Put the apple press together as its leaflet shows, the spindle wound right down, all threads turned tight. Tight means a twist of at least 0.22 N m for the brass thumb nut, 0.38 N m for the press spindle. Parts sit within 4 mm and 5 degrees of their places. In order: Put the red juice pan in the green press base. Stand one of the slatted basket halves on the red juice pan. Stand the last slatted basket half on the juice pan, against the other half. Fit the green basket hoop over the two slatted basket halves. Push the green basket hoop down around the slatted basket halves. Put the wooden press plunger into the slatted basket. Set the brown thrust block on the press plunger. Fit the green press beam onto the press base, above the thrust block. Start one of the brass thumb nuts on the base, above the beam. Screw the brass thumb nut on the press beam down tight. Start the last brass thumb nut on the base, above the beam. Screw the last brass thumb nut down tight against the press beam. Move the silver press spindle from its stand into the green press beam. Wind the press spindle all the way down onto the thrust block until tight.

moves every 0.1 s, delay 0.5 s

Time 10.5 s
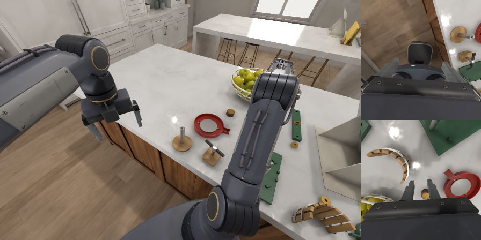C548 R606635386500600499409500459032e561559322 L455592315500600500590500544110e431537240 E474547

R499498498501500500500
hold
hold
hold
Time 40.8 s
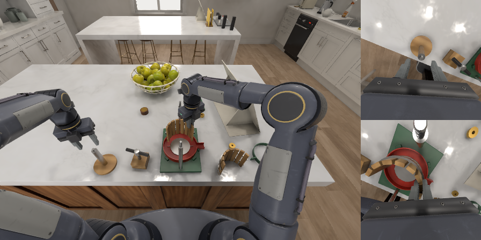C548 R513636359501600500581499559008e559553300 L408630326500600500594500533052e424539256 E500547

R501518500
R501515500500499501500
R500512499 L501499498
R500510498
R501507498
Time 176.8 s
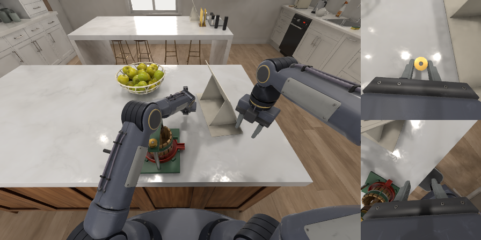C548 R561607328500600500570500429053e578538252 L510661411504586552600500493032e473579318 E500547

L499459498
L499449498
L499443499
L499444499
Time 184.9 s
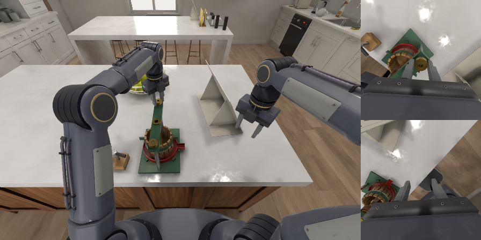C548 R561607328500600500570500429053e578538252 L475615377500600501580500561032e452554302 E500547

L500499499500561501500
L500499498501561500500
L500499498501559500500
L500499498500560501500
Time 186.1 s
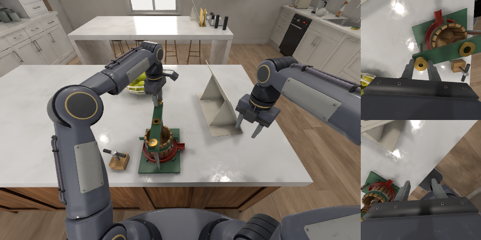C548 R561607328500600500570500429053e578538252 L475615377500600500454500411032e440560307 E500547

hold
hold
hold
hold
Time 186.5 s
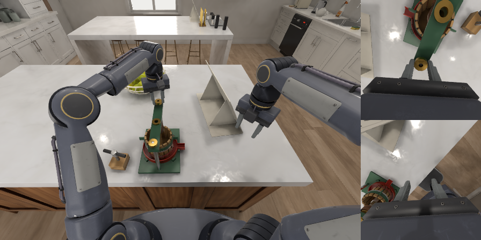C548 R561607328500600500570500429053e578538252 L475615377500600500402500478032e438562308 E500547

L500500499500475500500
L500500499500451500500
L500499499501443500500
L499499498501443500500e504496498
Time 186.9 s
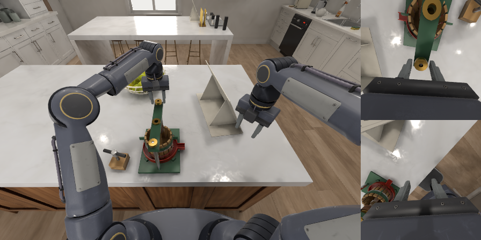C548 R561607328500600500570500429053e578538252 L475615377500600500401500489043e438562309 E500547

L500499498500442499500
L500500499500443499500
L499499499500442500500
L500499498500441500500
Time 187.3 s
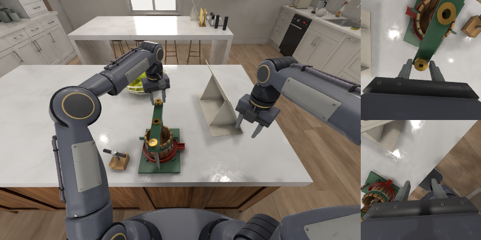C548 R561607328500600500570500428053e578538252 L475615378500600500411500454043e439561308 E500547

L500499499500441500500
L500499499500443499500
L499500499500442499500
L499499498500442500500
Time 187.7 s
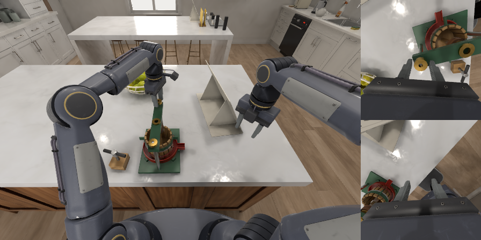C548 R561607328500600500570500429053e578538252 L475615378500600501476501403043e441559306 E500547

L499499498500443500500
L500499499500443500500
L500500499500441499500
L500500499500442499500
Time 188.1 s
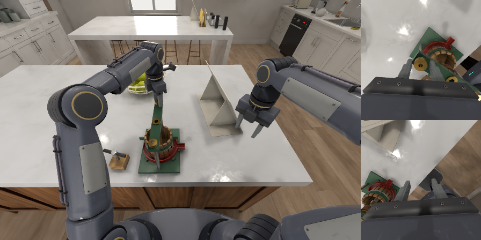C548 R561607328500600500570500429053e578538252 L475615378500600501560500420043e445557305 E500547

L499499499500443500500
L499499499500442500500
L500500499500443500500
L500500498500443500500
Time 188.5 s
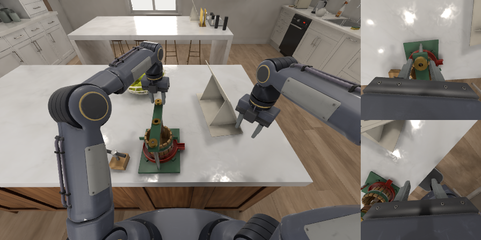C548 R561607328500600500570500429053e578538252 L475615377500600500600500494043e448556303 E500547

L499499498500442500500
L499499499501442499500
L499499499501441500500
L500499499500446500460
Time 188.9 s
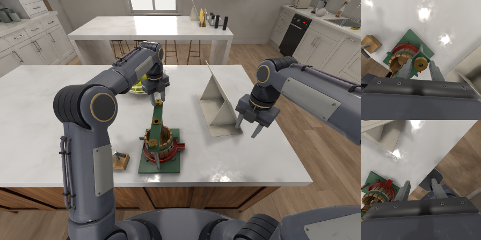C548 R561607328500600500570500429053e578538252 L475615378500600500568500573043e453554302 E500547

L500500499500466500460
L499500499500489500460e498501501
hold
L500499498500500500467
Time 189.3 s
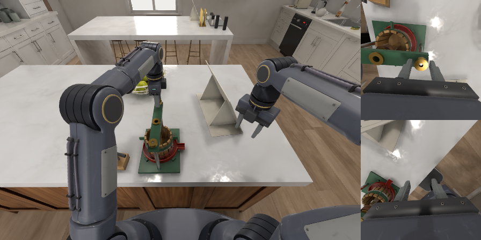C548 R561607328500600500570500429053e578538252 L475615378500600500488500599043e457554301 E500547

hold
hold
hold
hold
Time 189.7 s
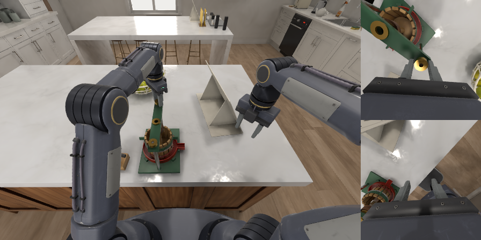C548 R561607328500600500570500429053e578538252 L475616378500600500440499580033e459554300 E500547

hold
L499499498500526500500
L499499498500551500500
L499499498500559500500
L499499498500558500500
L499499498500560500500
L499499498500560500500
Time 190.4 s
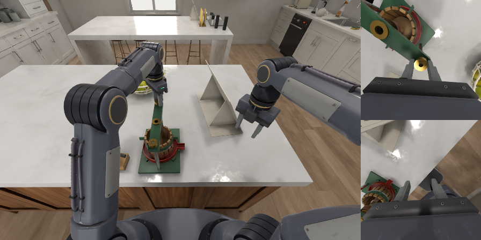C548 R561607328500600500570500429053e578538252 L475616378500600500444499583032e459554300 E500547

L500499499500559500500
L500499499500559501500
L500499499500559501500
L500499499500559501500
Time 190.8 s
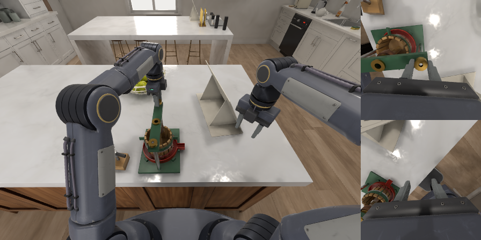C548 R561607328500600500570500429053e578538252 L475616377500600501528499596032e455554301 E500547

L500499499500559501500
L500499499500559501500
L500499499500559501500
L500499499500561500500
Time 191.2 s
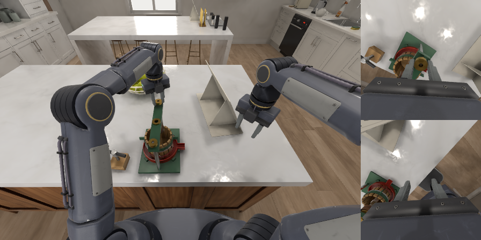C548 R561607328500600500570500429053e578538252 L475616377500600500593500538032e450555303 E500547

L500499499501559500500
L500499499501559500500
L501499499500559500500
L501499498501559500500
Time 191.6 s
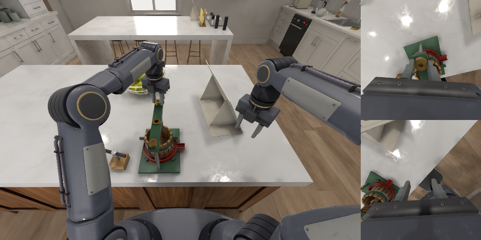C548 R561607328500600500570500429053e578538252 L475616377500600500587500451032e447556304 E500547

L501499498501559500500
L501499498500560500500
L501499498500559500500
L501499498500559500500
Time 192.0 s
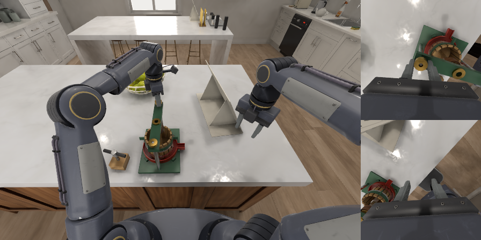C548 R561607328500600500570500429053e578538252 L475616377500600500516500401032e443558305 E500547

L500499498500560500500e492508506
L500499498500556500511
L500499498500536500500
hold
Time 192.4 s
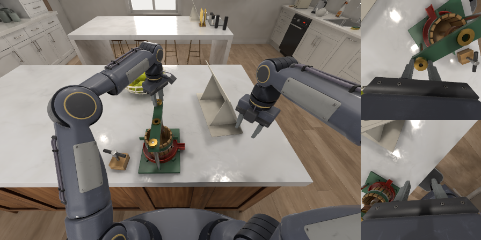C548 R561607328500600500570500428053e578538252 L475616377500600500434500425032e440560307 E500547

hold
hold
hold
hold
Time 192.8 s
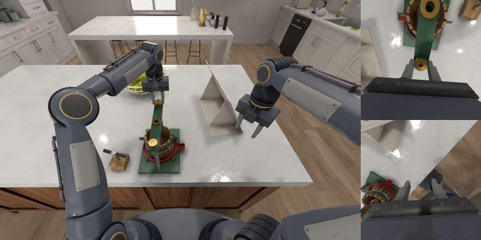C548 R561607328500600500570500429053e578538252 L475616378500600500400500499032e437563309 E500547

hold
L500499499501476500500
L500499498500451500500
L500499498500441500500
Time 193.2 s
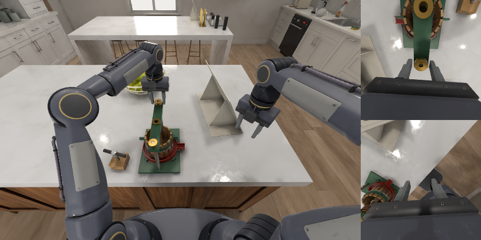C548 R561607328500600500570500429053e578538252 L475616378500600500400500503043e436563309 E500547

L499499499500442500500
L499499499500441500500
L499499499500440500500
L500500499500441500500
L500500499500441500500
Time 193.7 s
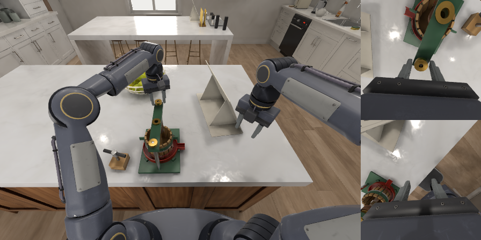C548 R561607328500600500570500428053e578538252 L475616377500600500410500457043e438562308 E500547

L500499498500443500500
L500499498501442499500
L499499499501440500500e505498498
L499499499500442500500
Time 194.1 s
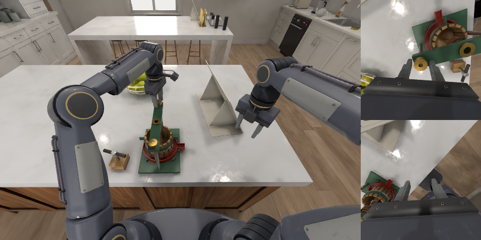C548 R561607328500600500570500429053e578538252 L475616378500600500477500403043e441560307 E500547

L499500499500441499500
L500499499500441499500
L500499498500441500500
L500499499500441500500
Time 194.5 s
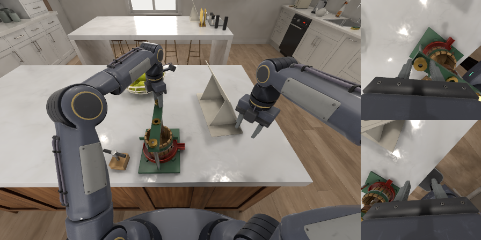C548 R561607328500600500570500429053e578538252 L475616377500600501560501420043e444557305 E500547

L500499499500441499500
L499499499500441499500
L499500498500440500500
L500499498500441500500
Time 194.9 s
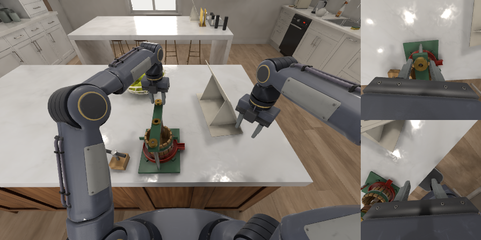C548 R561607328500600500570500429053e578538252 L475616378500600500600500495043e447556304 E500547

L500499499500441500500
L499499499500441500500
L499500499500442500500
L499500499501441500500
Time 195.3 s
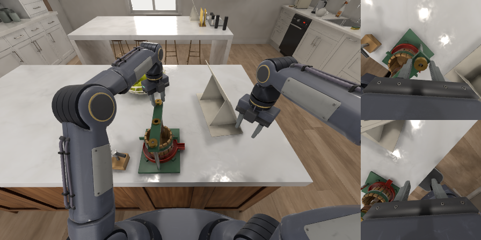C548 R561607328500600500570500429053e578538252 L475616378500600500567500574043e451555302 E500547

L500499499501442500500
L500499498500445499460
L499499499500466499460
L499499499500488500460
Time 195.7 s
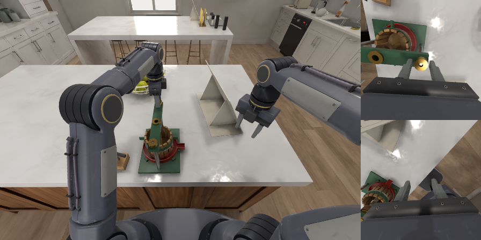C548 R561607328500600500570500429053e578538252 L475616377500600500484500599043e456554301 E500547

hold
L499500499500500500463
hold
hold
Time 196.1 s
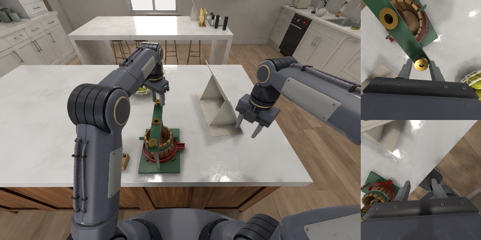C548 R561607328500600500570500429053e578538252 L475616377500600500417500556043e461553300 E500547

hold
L500500498500525500500
L500500498500550500500
L500500498500559500500
L500500498500560500500
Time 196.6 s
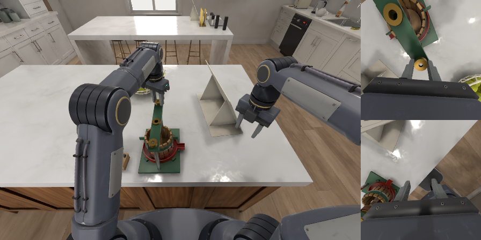C548 R561607328500600500570500429053e578538252 L475616378500600500415500552032e461554300 E500547

L500500498500560500500
L500500498500559500500
L500500498500560500500
L500500498500560500500
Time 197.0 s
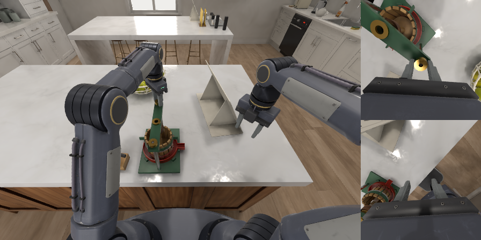C548 R561607328500600500570500429053e578538252 L475616378500600500448500585032e459554300 E500547

L500500498500560500500
L500500498500559500500
L500500498500561500500
L500500498500560500500
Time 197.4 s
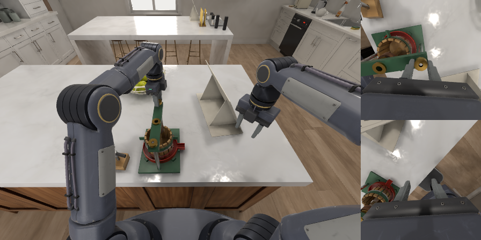C548 R561607328500600500570500429053e578538252 L475616378500600500534500594032e455554301 E500547

L500500498500559500500
L500500498500560500500
L500500498501560500500
L500500498501560500500
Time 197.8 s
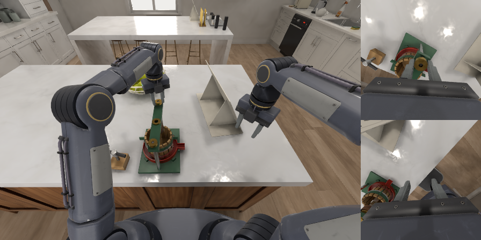C548 R561607328500600500570500429053e578538252 L475616377500600500595500531032e451555303 E500547

L500500498500560501500e490507506
L500500498500559501500
L500500498500559500500
L500500498500558500500
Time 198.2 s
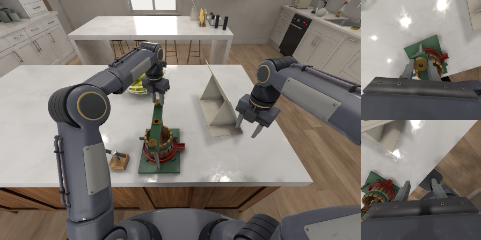C548 R561607328500600500570500429053e578538252 L475616377500600500584500446032e447556304 E500547

L500500498500560500500
L500500498500559500500
L500500498501561500500
L500500498501556500511
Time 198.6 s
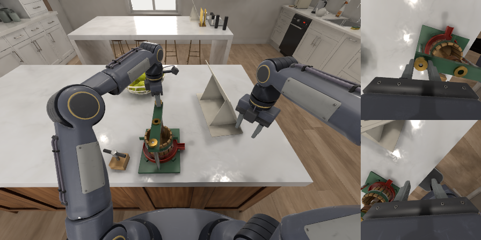C548 R561607328500600500570500429053e578538252 L475616377500600500510500400032e442559306 E500547

L500500498500535500500
L500499498500513500500
hold
hold
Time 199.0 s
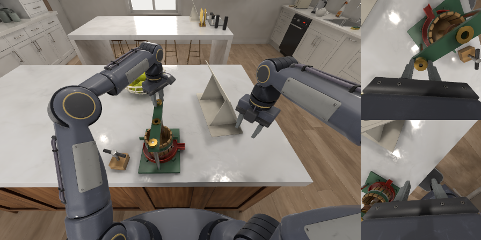C548 R561607328500600500570500429053e578538252 L475616377500600500429500430032e439561307 E500547

hold
L500500499500476500500
L500500499500452500500
L500499499500442500500
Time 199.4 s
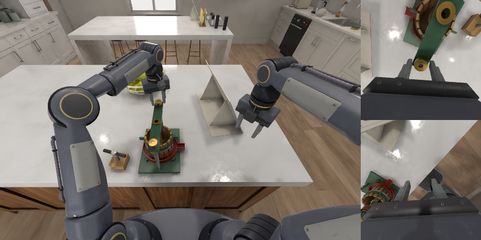C548 R561607328500600500570500429053e578538252 L475616377500600500406500466043e438562308 E500547

L499499499500442500500
L499499499500441500500
L499499499500442500500
L500499499500443500500
L500500499501442500500
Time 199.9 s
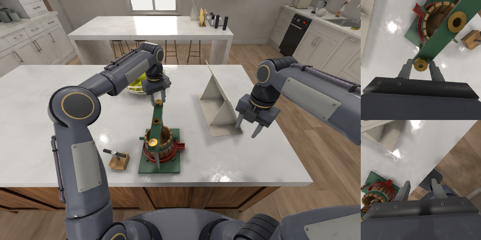C548 R561607328500600500570500428053e578538252 L475616377500600500424500435043e439561308 E500547

L500500498501443499500
L500499498500441499500e505498498
L499499499500443500500
L499499499500442500500
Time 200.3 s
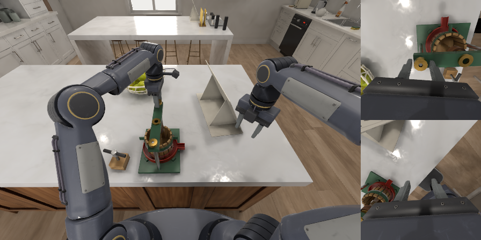C548 R561607328500600500570500429053e578538252 L475616378500600500500500400043e442559306 E500547

L500499499500442499500
L500499499500441499500
L500500499500443500500
L499499498500442500500
